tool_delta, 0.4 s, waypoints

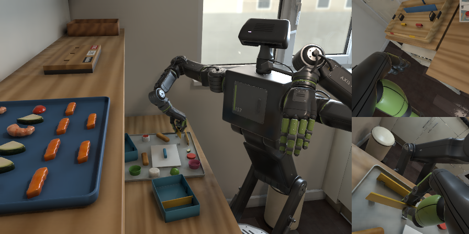R 11 666 1368, 0 100 0, 99 0 12, 0, tips 14 38 124, 24 49 125, 7 54 125, -9 40 58, -21 41 53. L 296 365 693, 1 100 0, 42 0 91, 96, tips 15 12 123, 21 -106 124, 4 -106 125, -13 -107 122, -28 -104 102. Base. Camera 740, 0 40 92, 100 0 0

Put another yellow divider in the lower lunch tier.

R500500490500500500500t503511496i500498499m499496498r500500500l500501498 L500499500 B500500500
